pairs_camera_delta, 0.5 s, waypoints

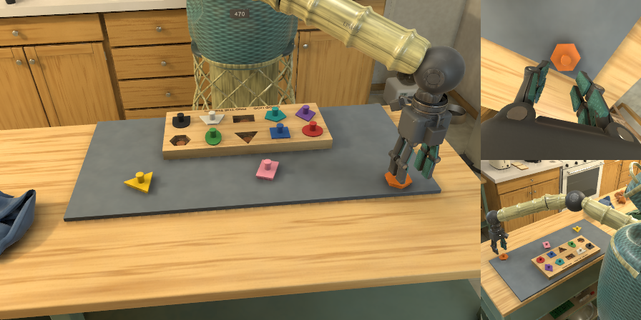R 370 19 911, 2 80 60, 97 -17 18, 50. Base. Camera 645, -2 -80 -60

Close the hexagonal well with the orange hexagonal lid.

position x=-6 y=+1 z=+34 rotation rx=-0.5 ry=-0.1 rz=+0.2 grip=-12 | base forward=+0 left=+0 turn_left=+0.0
